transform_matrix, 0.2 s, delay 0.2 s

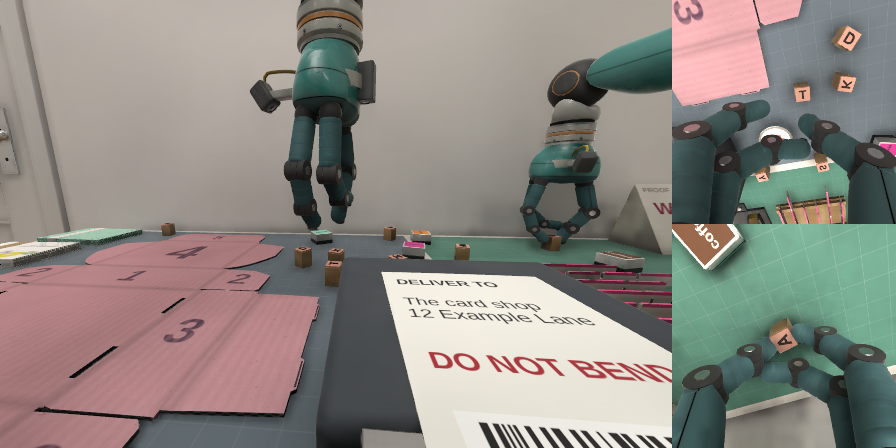R 630 -327 29, 0 1 -100, 28 96 1, 0, tips 0 -14 146, 12 14 147, -12 -12 127. L 431 35 90, -1 -1 -100, 97 -26 0, 7, tips 0 21 146, 12 -20 146, -12 13 126. Base. Camera 183 8 125, 98 9 -19, 9 -100 0
right matrix: -0.960 0.281 0.001 0.630 0.281 0.960 0.011 -0.327 0.002 0.011 -1.000 0.029; gripper: 0.000; thumb: 0.000 -0.014 0.146; index: 0.012 0.014 0.147; middle: -0.012 -0.012 0.127
left matrix: 0.258 0.966 -0.005 0.431 0.966 -0.258 -0.007 0.035 -0.008 -0.003 -1.000 0.090; gripper: 0.007; thumb: 0.000 0.021 0.146; index: 0.012 -0.020 0.146; middle: -0.012 0.013 0.126
base: 0.000 0.000 0.000

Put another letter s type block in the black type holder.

right matrix: -0.968 0.252 0.000 0.623 0.252 0.968 0.011 -0.328 0.003 0.011 -1.000 0.065; thumb: 0.000 -0.005 0.143; index: 0.012 0.006 0.144; middle: -0.012 -0.013 0.127
left matrix: 0.055 0.998 -0.010 0.451 0.998 -0.056 -0.022 0.067 -0.023 -0.009 -1.000 0.094
